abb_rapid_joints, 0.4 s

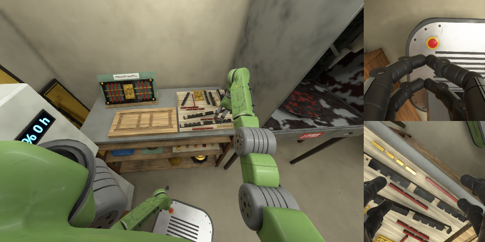R joints -12 43 45 17 130 135 -10, 656 -78 947, -1 0 -100, -88 48 0, 95, tips 18 -56 147, 18 55 147, -18 55 147, -18 -55 147. L joints -27 -43 23 76 17 -64 135, 158 158 492, 0 0 -100, 0 -100 0, 0, tips 18 8 146, 18 -5 146, -18 -6 146, -18 6 146. Torso joints 655. Base. Head 17 50. Camera 106 23 1497, 61 18 -77, 29 -96 0
T_ROB_R: MoveAbsJ [-11.7,43.4,45.3,17.3,129.8,134.8,-9.8], vmax, fine, tool0;
T_ROB_R: g_MoveTo 94.9;
T_ROB_R: Set_thumb [18.4,-56.4,146.6];
T_ROB_R: Set_index [18.4,54.5,146.7];
T_ROB_R: Set_middle [-18.4,54.7,146.7];
T_ROB_R: Set_ring [-18.4,-54.5,146.7];
T_ROB_L: MoveAbsJ [-27.4,-43.5,22.7,75.6,17.4,-64.2,134.8], vmax, fine, tool0;
T_ROB_L: g_MoveTo 0.0;
T_ROB_L: Set_thumb [18.4,7.9,146.1];
T_ROB_L: Set_index [18.4,-5.0,146.2];
T_ROB_L: Set_middle [-18.4,-6.3,146.4];
T_ROB_L: Set_ring [-18.4,6.3,146.4];
Set_torso [654.8];
Set_base [0.0,0.0,0.0];
Set_head [16.8,50.3];

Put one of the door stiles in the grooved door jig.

T_ROB_R: MoveAbsJ [-8.6,34.9,47.1,17.7,137.0,124.0,-38.4], vmax, fine, tool0;
T_ROB_R: g_MoveTo 67.7;
T_ROB_R: Set_thumb [18.4,-45.8,146.6];
T_ROB_R: Set_index [18.4,35.3,146.7];
T_ROB_R: Set_middle [-18.4,35.6,146.7];
T_ROB_R: Set_ring [-18.4,-35.3,146.7];
T_ROB_L: MoveAbsJ [-27.5,-43.5,22.7,75.5,17.4,-64.2,134.9], vmax, fine, tool0;
T_ROB_L: g_MoveTo 0.3;
T_ROB_L: Set_thumb [18.4,4.9,144.9];
T_ROB_L: Set_index [18.4,-1.0,144.3];
T_ROB_L: Set_middle [-18.4,-2.3,144.4];
T_ROB_L: Set_ring [-18.4,2.3,144.4];
